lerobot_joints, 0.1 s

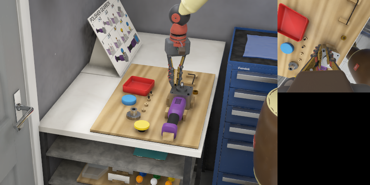R joints 14 10 32 98 0 40 55, 536 -126 96, 0 0 -100, -94 -35 0, 14. Torso joints 258. Base. Camera 385 1549 943, 15 -87 -48, -98 -19 2
{"j1.pos": 14.1, "j2.pos": 10.5, "j3.pos": 31.7, "j4.pos": 98.1, "j5.pos": 0.0, "j6.pos": 39.6, "j7.pos": 55.3, "grip.pos": 11, "t1.pos": 258.2, "forward.pos": 0.0, "left.pos": 0.0, "turn_left.pos": 0.0}

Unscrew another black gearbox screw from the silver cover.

{"j1.pos": 14.3, "j2.pos": 10.0, "j3.pos": 31.9, "j4.pos": 98.6, "j5.pos": 0.1, "j6.pos": 39.5, "j7.pos": 84.5, "grip.pos": 11, "t1.pos": 258.2, "forward.pos": 0.0, "left.pos": 0.0, "turn_left.pos": 0.0}
